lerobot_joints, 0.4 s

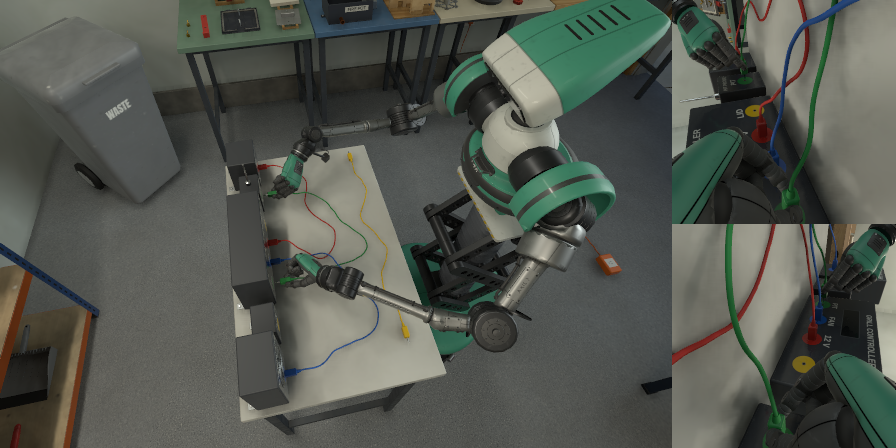R joints 35 31 -18 83 72 -51 -107, 656 -212 866, 80 -1 -60, 0 100 -1, 2, tips 15 35 124, 16 60 125, 6 45 62, -10 42 56, -22 41 51. L joints 49 37 -51 86 67 -32 -82, 657 108 866, 81 1 -59, 0 100 1, 3, tips 15 -35 124, 16 -61 125, 6 -44 65, -10 -42 58, -22 -41 53. Torso joints 249. Base. Camera 620 569 1801, -12 -55 -83, -98 21 0
{"right_j1.pos": 34.5, "right_j2.pos": 31.4, "right_j3.pos": -18.4, "right_j4.pos": 83.0, "right_j5.pos": 72.1, "right_j6.pos": -50.6, "right_j7.pos": -106.8, "right_grip.pos": 2, "right_thumb_x.pos": 15.3, "right_thumb_y.pos": 35.4, "right_thumb_z.pos": 123.9, "right_index_x.pos": 15.8, "right_index_y.pos": 60.0, "right_index_z.pos": 125.1, "right_middle_x.pos": 6.3, "right_middle_y.pos": 45.1, "right_middle_z.pos": 62.3, "right_ring_x.pos": -9.7, "right_ring_y.pos": 42.2, "right_ring_z.pos": 56.2, "right_little_x.pos": -21.8, "right_little_y.pos": 41.4, "right_little_z.pos": 51.0, "left_j1.pos": 49.4, "left_j2.pos": 37.0, "left_j3.pos": -50.5, "left_j4.pos": 85.6, "left_j5.pos": 67.1, "left_j6.pos": -32.1, "left_j7.pos": -82.3, "left_grip.pos": 3, "left_thumb_x.pos": 15.3, "left_thumb_y.pos": -35.0, "left_thumb_z.pos": 124.3, "left_index_x.pos": 15.9, "left_index_y.pos": -60.8, "left_index_z.pos": 125.4, "left_middle_x.pos": 6.3, "left_middle_y.pos": -44.2, "left_middle_z.pos": 64.9, "left_ring_x.pos": -9.6, "left_ring_y.pos": -42.4, "left_ring_z.pos": 58.0, "left_little_x.pos": -21.5, "left_little_y.pos": -41.2, "left_little_z.pos": 53.1, "t1.pos": 249.1, "forward.pos": 0.0, "left.pos": 0.0, "turn_left.pos": 0.0}

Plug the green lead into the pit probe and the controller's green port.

{"right_j1.pos": 36.3, "right_j2.pos": 30.5, "right_j3.pos": -18.9, "right_j4.pos": 80.4, "right_j5.pos": 72.5, "right_j6.pos": -50.8, "right_j7.pos": -107.9, "right_grip.pos": 0, "right_thumb_x.pos": 16.8, "right_thumb_y.pos": 49.0, "right_thumb_z.pos": 119.0, "right_index_x.pos": 18.1, "right_index_y.pos": 45.7, "right_index_z.pos": 120.2, "right_middle_x.pos": 6.3, "right_middle_y.pos": 45.1, "right_middle_z.pos": 62.2, "right_ring_x.pos": -10.2, "right_ring_y.pos": 42.1, "right_ring_z.pos": 56.4, "right_little_x.pos": -21.5, "right_little_y.pos": 41.4, "right_little_z.pos": 50.9, "left_j1.pos": 50.5, "left_j2.pos": 35.9, "left_j3.pos": -50.7, "left_j4.pos": 83.3, "left_j5.pos": 68.7, "left_j6.pos": -32.2, "left_j7.pos": -84.3, "left_grip.pos": 0, "left_thumb_x.pos": 16.1, "left_thumb_y.pos": -42.0, "left_thumb_z.pos": 123.0, "left_index_x.pos": 16.7, "left_index_y.pos": -54.2, "left_index_z.pos": 123.7, "left_middle_x.pos": 6.2, "left_middle_y.pos": -44.2, "left_middle_z.pos": 65.7, "left_ring_x.pos": -9.7, "left_ring_y.pos": -42.5, "left_ring_z.pos": 57.9, "left_little_x.pos": -21.3, "left_little_y.pos": -41.3, "left_little_z.pos": 53.2, "t1.pos": 249.1, "forward.pos": -0.1, "left.pos": 0.0, "turn_left.pos": 0.0}
